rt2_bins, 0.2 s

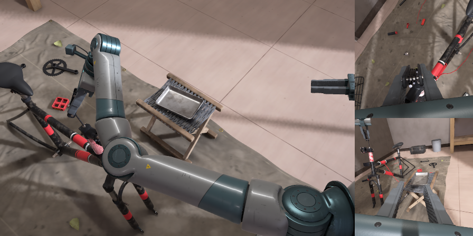R 649 -88 586, 33 91 -26, 85 -41 -33, 45. L 561 796 690, -13 54 -83, 98 -6 -20, 28. Camera -166 537 1596, 58 -7 -81, -11 -99 1

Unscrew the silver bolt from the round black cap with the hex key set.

0 128 128 128 128 128 128 166 129 127 127 136 137 161 255
